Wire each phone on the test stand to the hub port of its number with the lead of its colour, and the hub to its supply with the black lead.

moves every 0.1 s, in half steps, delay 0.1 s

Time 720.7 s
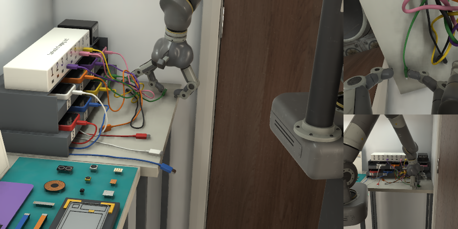C523 R507639614493598518409486538032t500471658i530625657m500526660r470621660e570503561

R504500500
R502500499
hold
hold
hold
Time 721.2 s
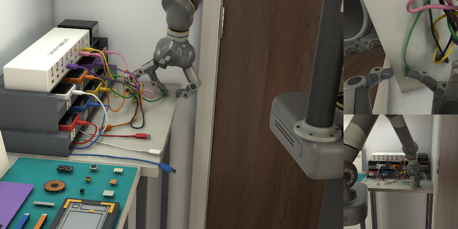C523 R507639614493598518409486538032t500471658i530625657m500526660r470621660e570502561

R502496499
R504494500
R509494499
R509498499
R508500497
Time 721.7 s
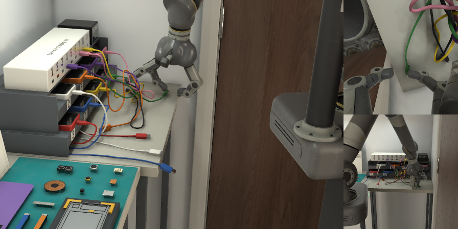C523 R509638614493598518409486538032t500471658i530625657m500526660r470622660e572502560

R508502497
R509504499
R507504500
R504506500
R502506499
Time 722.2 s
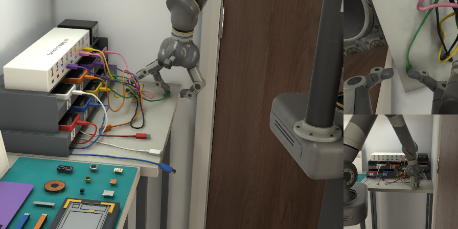C523 R510639613493598518409486538032t500471658i530625657m500526660r470622660e572501561

hold
hold
hold
hold
hold
R493496500501496497500t500507500m500496500r500503497
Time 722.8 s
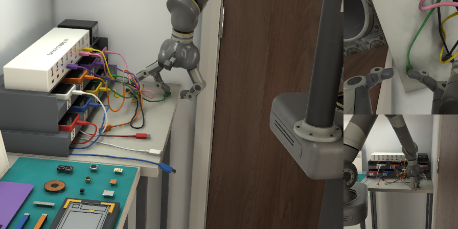C523 R510640613493598518409486538032t500471658i530625657m500526660r470621660e572501561

R486494500501490494500
R476496496504484491500m500496500
R472498494505482490500m500496500
R476502496504484491500t500501499i500498502m500496499r500503497
R485506498503486493500t500501500i500500499m500498500r500504496
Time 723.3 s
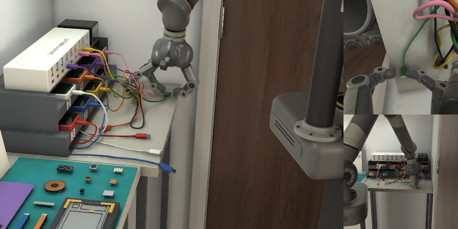C523 R505639612497598520404492526020t500478658i530625657m500521660r470621661e567504560

R493510500502492496500t500501498i500498501m500495498r500503497
R499510498t500506497i500494505m500489495r500500499
R500506500t500501500i500501499m500499500r500505496
Rt500499501i500503498m500503502r500503497
Ri500505496m500506504r500503497
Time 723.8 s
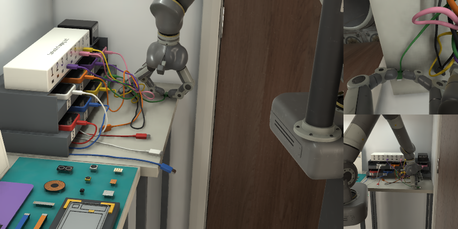C523 R504641612499598521403494522010t500481656i530621660m500514657r470619662e565505560

Ri500504497m500506504r500505496
Rr500509492
Rr500509492
Rm500500499r500505496
Rm500499499r500502498
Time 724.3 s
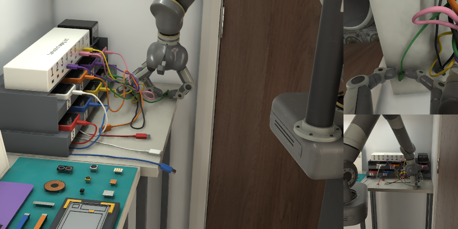C523 R504641612499598521403494522018t500479657i530625656m500520661r470624658e565505560

Ri500500499r500501499
hold
hold
Ri500502498
Ri500503497
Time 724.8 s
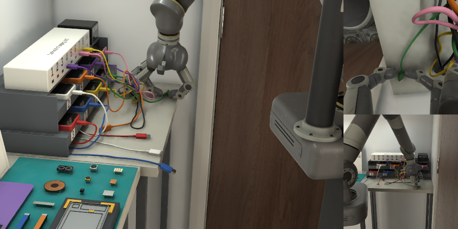C523 R504641612499598521403494522018t500478657i530621660m500519660r470625657e565505560

Ri500503497
Ri500503497
Ri500503497
Ri500503497
R500496500i500503497
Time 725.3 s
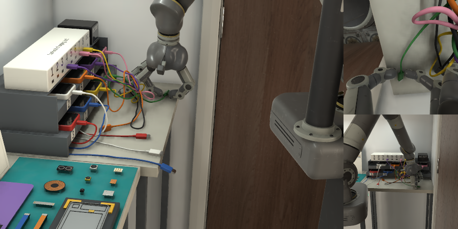C523 R504641612499598521403494522018t500478657i530619662m500519660r470625657e565505560

R498488501500506500500i500503497
R501484502499510498500i500507494
R507488503
R511494503
R513498499
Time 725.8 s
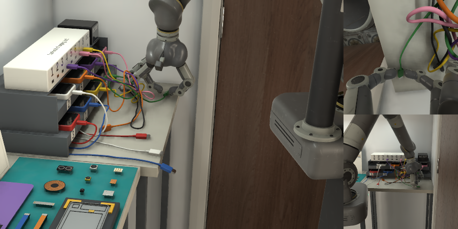C523 R505638613501598521404495526018t500478657i530623659m500519660r470625657e567504560

R511500498
R508502497
R506504499
R502504499
R500504500
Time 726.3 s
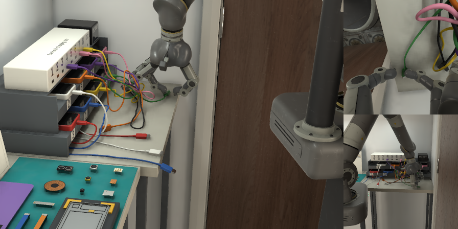C523 R507639612501598521404495526018t500478657i530625657m500519660r470625657e567503559

hold
hold
hold
hold
R498500501
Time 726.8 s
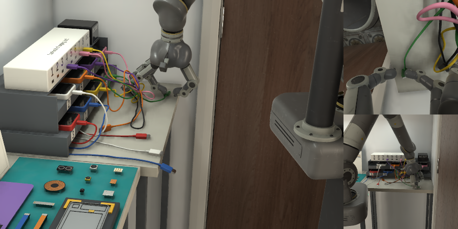C523 R507639612501598521404495526018t500478657i530625657m500519660r470625657e567504560

R494500501t500503499i500499501m500495498r500498502
Rt500503500i500499500m500497500r500499500
Rt500503499i500499501m500495498r500499501
Rt500507497i500496503m500490495r500496503
Rt500500501i500503498m500499500r500503498
